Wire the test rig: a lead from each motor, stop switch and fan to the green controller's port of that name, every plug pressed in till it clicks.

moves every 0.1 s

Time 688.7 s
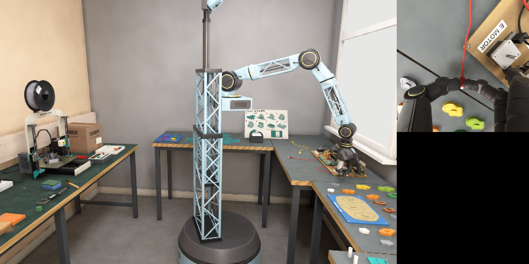C512 R720652633509599505585490551005t500484657i530596676m500512660r470595676e662482657

R491471505502501499500
R487457507505503497500
R485450509509506495500
R487446511511508494500
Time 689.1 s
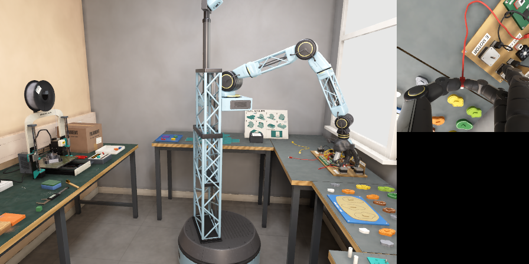C512 R715635637514598511587483545005t500484657i530595676m500512660r470595676e653466651

R490444512512509495500
R494444515512509496500e463460486
R498445517511510497500
R502445519509511498500
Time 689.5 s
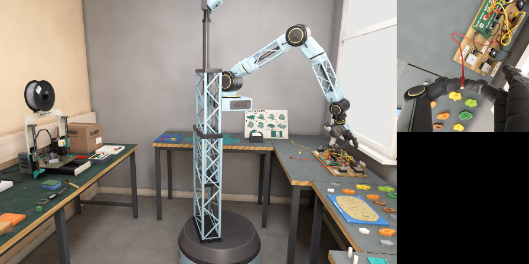C512 R713612643523595523591471529005t500484657i530595676m500512660r470595676e637448646

R504445519507511500500
R507445520505511502500
R509446521502512504500
R510448520499511505500
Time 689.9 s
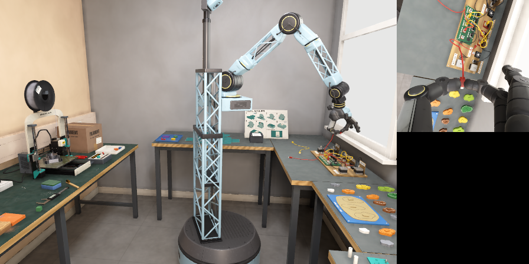C512 R715588651525593525595471511005t500484657i530595676m500512660r470595676e630431658

R510450520497510506500e492469543
R511450519495510507500e490473538
R512449517493511508500e490476537
R514449518491510508500e491480535
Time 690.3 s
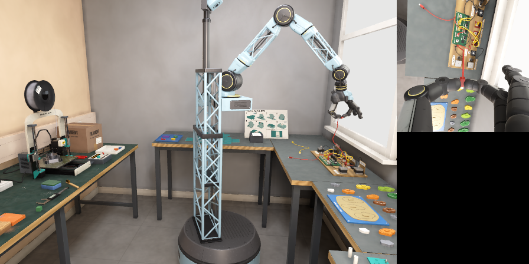C512 R720566659520597514598481497005t500484657i530595676m500512660r470595676e626419675

R516450518490508508500e493485532
R514456515492507507500e496490530
R512464512493505505500e499493526
R508477508496503503500
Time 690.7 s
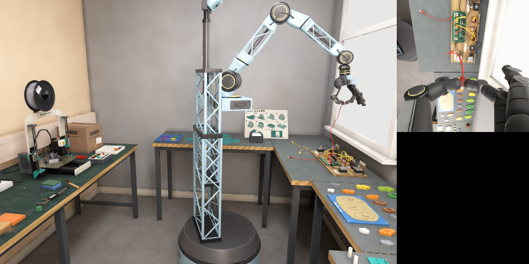C512 R725547665511599501599489488005t500484657i530595676m500512660r470595676e623414687

R504490504498501501500
hold
hold
hold
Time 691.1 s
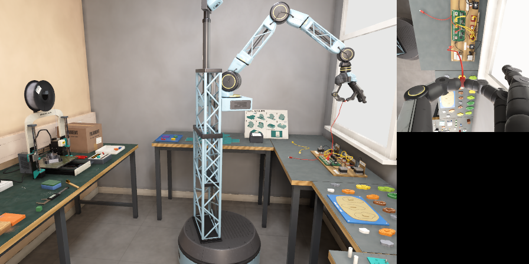C512 R726545666510599499599489487005t500484657i530595676m500512660r470595676e623413689

hold
R500500499
hold
hold
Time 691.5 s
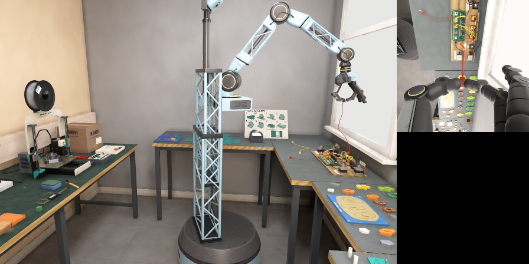C512 R726545666510599499599489487005t500484657i530595676m500512660r470595676e624413689

R500500500
hold
hold
hold
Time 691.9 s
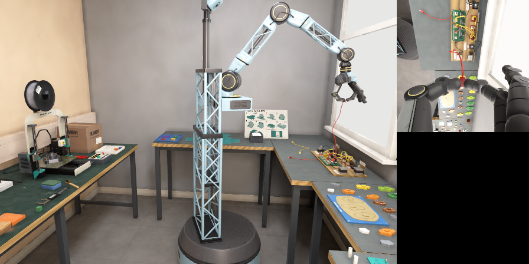C512 R726545666510599499599489487005t500484657i530595676m500512660r470595676e624413689

hold
hold
hold
hold
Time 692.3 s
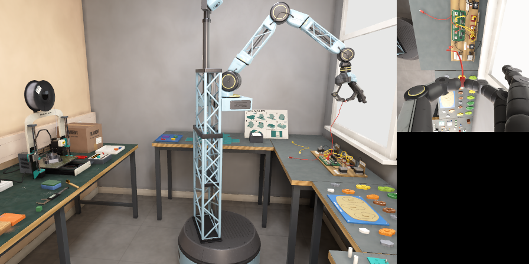C512 R726545666510599499599489487005t500484657i530595676m500512660r470595676e624413689

hold
hold
hold
hold
